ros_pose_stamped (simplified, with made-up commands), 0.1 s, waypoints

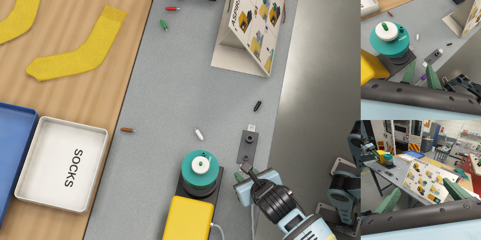R 308 -340 374, 72 63 -29, 69 -61 39, 110. L 417 384 175, 48 -41 -78, -63 -78 2, 28. Base. Camera 381 831 1638, 16 -33 -93, -90 -43 -1
right_pose: {position: {x: 0.3079, y: -0.3399, z: 0.3743}, orientation: {x: -0.676, y: -0.433, z: -0.589, w: 0.090}}
right_gripper: {position: 0.1100}
left_pose: {position: {x: 0.4169, y: 0.3840, z: 0.1752}, orientation: {x: 0.890, y: -0.310, z: 0.312, w: 0.122}}
left_gripper: {position: 0.0283}
base: {forward: 0.0000, left: 0.0000, turn_left: 0.000}

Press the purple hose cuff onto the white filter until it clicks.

right_pose: {position: {x: 0.3083, y: -0.3397, z: 0.3739}, orientation: {x: -0.677, y: -0.433, z: -0.589, w: 0.090}}
left_pose: {position: {x: 0.4010, y: 0.3818, z: 0.1410}, orientation: {x: 0.844, y: -0.410, z: 0.305, w: 0.164}}
base: {forward: -0.0002, left: -0.0002, turn_left: 0.000}
